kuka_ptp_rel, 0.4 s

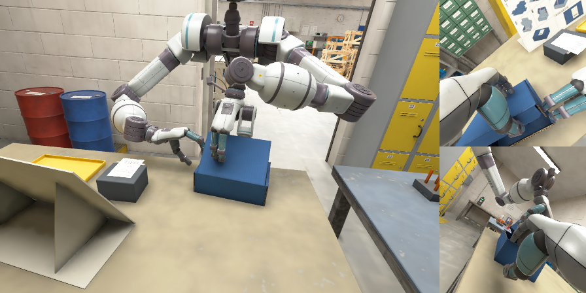R joints 55 43 -49 103 125 -49 -80, 579 5 66, -2 69 -73, -4 73 69, 65, tips 21 15 153, 30 101 154, 5 101 155. L joints 85 46 -65 123 50 -94 69, 626 118 146, -21 -2 -98, -98 -3 21, 78, tips 21 -7 153, 30 -105 154, 6 -106 154. Torso joints 460. Base. Camera 1319 291 498, -87 -23 -44, -28 96 6

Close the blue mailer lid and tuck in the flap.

R: PTP_REL {A1 0.60, A2 0.94, A3 -0.06, A4 1.37, A5 -0.63, A6 0.58, A7 1.81}
R: GRIP(60.2)
L: GRIP(57.3)
L: SET_thumb({thumb_x 0.1, thumb_y 1.4, thumb_z 0.2})
L: SET_index({index_x 0.3, index_y 4.5, index_z 0.1})
L: SET_middle({middle_x 0.0, middle_y 2.4, middle_z 0.1})
